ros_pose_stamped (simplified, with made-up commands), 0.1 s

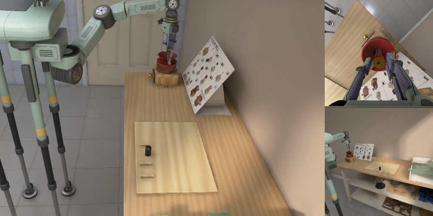R 735 255 1061, 0 0 -100, 75 67 0, 38. Base. Camera 487 -1272 1710, 13 81 -57, 99 -10 8
pose: {position: {x: 0.7348, y: 0.2554, z: 1.0615}, orientation: {x: -0.408, y: -0.913, z: -0.002, w: 0.001}}
gripper: {position: 0.0379}
base: {forward: 0.0000, left: 0.0000, turn_left: 0.000}

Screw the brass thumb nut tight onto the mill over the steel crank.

pose: {position: {x: 0.7348, y: 0.2554, z: 1.0617}, orientation: {x: -0.321, y: -0.947, z: -0.001, w: 0.002}}
base: {forward: 0.0000, left: -0.0002, turn_left: 0.000}
